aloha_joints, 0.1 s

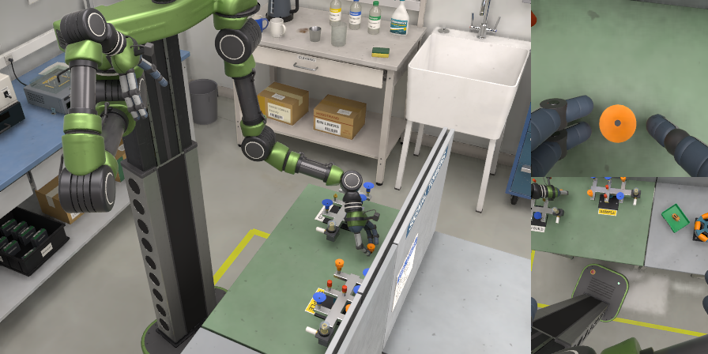R joints 47 81 143 -27 95 -6, 234 -231 1605, 32 22 -92, 47 -88 -5, 126, tips 0 -75 146, 12 74 147, -12 74 147. L joints 25 2 76 49 -67 54, 547 340 878, 47 13 -88, 26 -97 0, 42, tips 0 30 145, 12 -29 146, -12 -29 147. Torso joints 812. Base. Camera 1282 -936 2285, -55 57 -61, 74 67 -3
[0.437, 0.033, 1.333, 0.857, -1.174, 0.939, 0.33, 0.000, 0.030, 0.145, 0.012, -0.029, 0.146, -0.012, -0.029, 0.147, 0.827, 1.420, 2.493, -0.477, 1.650, -0.106, 1.00, 0.000, -0.075, 0.146, 0.012, 0.074, 0.147, -0.012, 0.074, 0.147, 0.812, 0.000, 0.000, 0.000]

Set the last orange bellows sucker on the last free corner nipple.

[0.437, 0.033, 1.333, 0.857, -1.174, 0.940, 0.26, 0.000, 0.026, 0.146, 0.012, -0.025, 0.147, -0.012, -0.024, 0.147, 0.827, 1.420, 2.493, -0.478, 1.650, -0.106, 1.00, 0.000, -0.075, 0.146, 0.012, 0.074, 0.147, -0.012, 0.074, 0.147, 0.812, 0.000, 0.000, 0.000]
